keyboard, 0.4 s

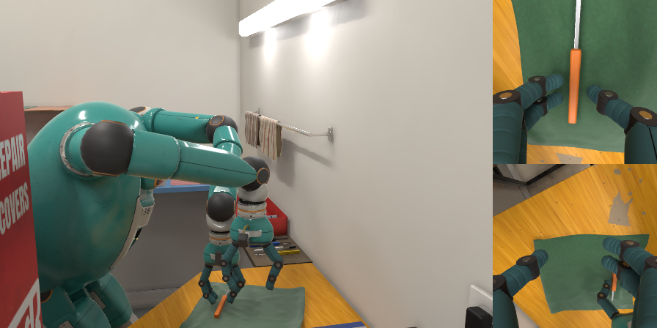R 10 427 943, -1 100 0, -98 -1 18, 61, tips 0 -39 145, 12 39 147, -12 38 147. L -63 546 1117, -1 100 1, 99 1 -16, 26, tips 0 22 145, 12 -21 147, -12 -21 147. Base. Camera 1276, 0 18 98, 100 0 0

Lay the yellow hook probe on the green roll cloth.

L> d7 r28 w12 i1 e5 l1
